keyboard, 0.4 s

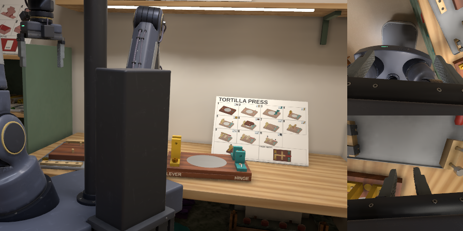R -92 292 1360, -1 100 0, -19 0 98, 30. L -404 32 1007, 0 100 0, 64 0 77, 110. Base. Camera 436, 1 17 98, 100 -4 0

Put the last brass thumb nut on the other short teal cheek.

R> a7 r3 w2 q16
